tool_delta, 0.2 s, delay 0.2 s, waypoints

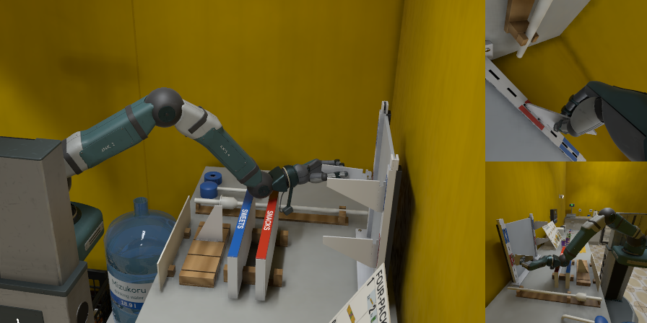R 281 763 1468, 91 -20 -37, 38 -2 93, 0, tips 15 30 126, 20 41 115, 5 42 112. Base. Camera 965, 0 45 89, 100 0 0

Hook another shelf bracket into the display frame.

R501502504500499499500t503534488i499490492m500492493 B501500500
